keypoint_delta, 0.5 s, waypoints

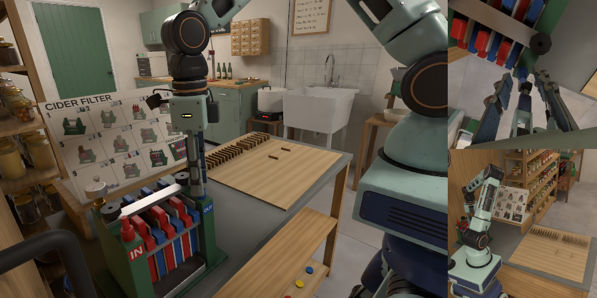R -63 252 449, 1 100 0, 6 0 100, 42. Base. Camera 486, -2 38 93, 100 4 0

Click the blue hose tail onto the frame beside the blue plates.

R500456500499500499499500499 B500500500
